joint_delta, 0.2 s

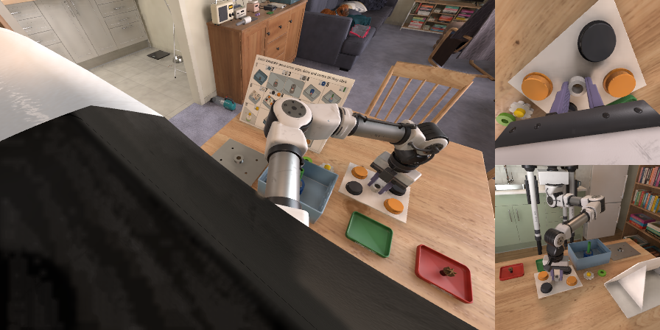R joints -37 97 99 94 -97 -81 -38, 776 -90 48, 0 0 -100, -31 -95 0, 29. Torso joints 553. Base. Camera 230 47 589, 49 39 -78, 62 -78 0

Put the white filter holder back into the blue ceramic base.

R493531476503468478505471 B500500500
